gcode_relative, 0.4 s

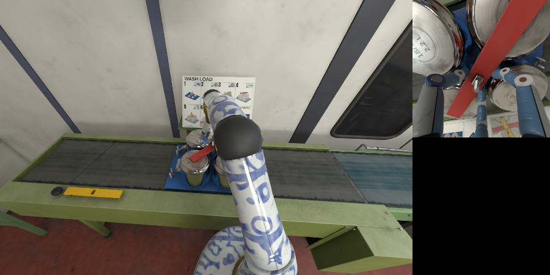R 553 159 169, 0 -1 -100, 72 70 -1, 45, tips 0 -32 147, 25 15 146, -24 16 146. Base. Camera 23 156 704, 73 4 -68, 6 -100 0

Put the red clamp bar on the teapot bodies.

G91 G1 X0.2 Y0.1 Z-1.2 A0.0 B0.0 C0.0 S46.2
M100 (thumb) 0.0 -8.6 2.0
M100 (index) 4.0 5.4 1.4
M100 (middle) -3.6 5.4 1.2
